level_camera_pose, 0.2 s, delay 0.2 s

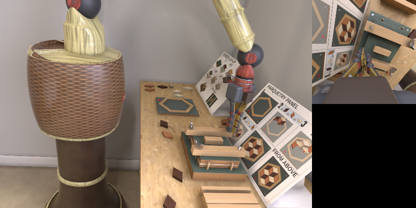R 331 427 741, 1 100 0, -90 1 -44, 0. Base. Camera 556, 4 43 90, 100 -10 0
R583607435501600500410501456000 B500500500

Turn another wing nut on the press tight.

R577607450501600499410501456000
